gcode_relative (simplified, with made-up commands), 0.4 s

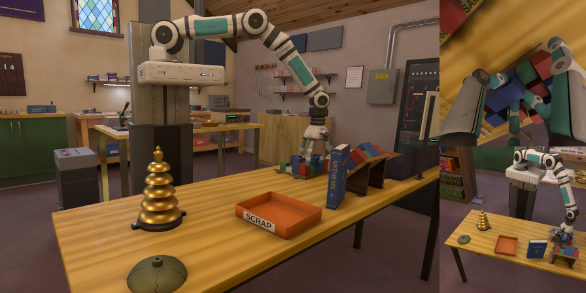R 349 566 789, 0 0 -100, -98 -21 0, 31, tips 0 -27 147, 89 -29 145, 13 18 143, -9 19 144, -95 -31 143. Camera 1189 -280 1055, -89 42 -19, 42 91 2

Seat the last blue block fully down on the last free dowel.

G91 G1 X0.4 Y0.7 Z5.5 A0.0 B0.0 C0.0 S36.0
M100 (thumb) 0.0 -3.0 -0.4
M100 (middle) 1.7 1.8 0.1
M100 (ring) -1.5 1.2 0.1
